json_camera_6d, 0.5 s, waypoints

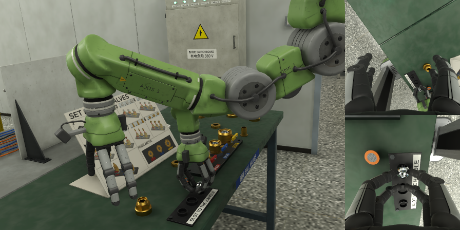R 75 218 978, 14 96 26, 87 1 -50, 24, tips 19 -19 147, 18 21 147, -18 11 144, -18 -10 144. L -130 138 675, 8 95 29, -51 -21 83, 126, tips 18 74 147, 18 -74 147, -18 -74 147, -18 74 147. Base. Camera 532, -8 -95 -29
{"right": {"position": [0.075, 0.218, 0.978], "rotation": [0.481, -0.290, 0.827, 0.866, 0.008, -0.500], "gripper": 0.024, "thumb": [0.019, -0.019, 0.147], "index": [0.018, 0.021, 0.147], "middle": [-0.018, 0.011, 0.144], "ring": [-0.018, -0.010, 0.144]}, "left": {"position": [-0.130, 0.138, 0.675], "rotation": [-0.855, 0.212, -0.473, -0.513, -0.214, 0.831], "gripper": 0.126, "thumb": [0.018, 0.074, 0.147], "index": [0.018, -0.074, 0.147], "middle": [-0.018, -0.074, 0.147], "ring": [-0.018, 0.074, 0.147]}, "base": [0.000, 0.000, 0.000]}

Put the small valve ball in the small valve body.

{"right": {"position": [0.073, 0.188, 0.975], "rotation": [0.481, -0.291, 0.827, 0.870, 0.043, -0.491], "gripper": 0.009, "thumb": [0.019, -0.011, 0.145], "index": [0.018, 0.011, 0.144], "middle": [-0.018, 0.010, 0.144], "ring": [-0.018, -0.011, 0.144]}, "left": {"position": [-0.130, 0.138, 0.675], "rotation": [-0.855, 0.212, -0.473, -0.513, -0.213, 0.832], "gripper": 0.126, "thumb": [0.018, 0.074, 0.147], "index": [0.018, -0.074, 0.147], "middle": [-0.018, -0.074, 0.147], "ring": [-0.018, 0.074, 0.147]}, "base": [0.000, 0.000, 0.000]}
